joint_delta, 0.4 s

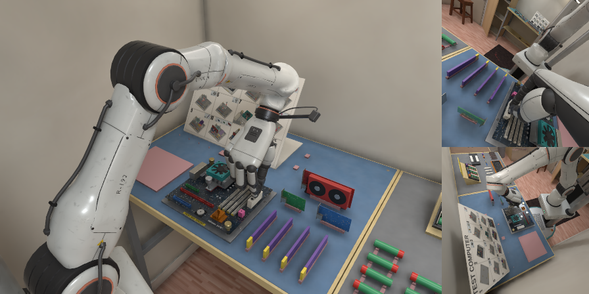R joints -11 32 84 -46 125 134, 532 65 71, 1 0 -100, -97 -23 -1, 0, tips 21 59 176, 24 72 178, 9 62 100, -14 57 89, -30 56 80. Torso joints 406. Base. Camera 65 -424 667, 49 67 -56, 79 -61 -4

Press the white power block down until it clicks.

R499512510518471513500t507546476i509455473m500500493r500501493l500502494 T498 B500500500
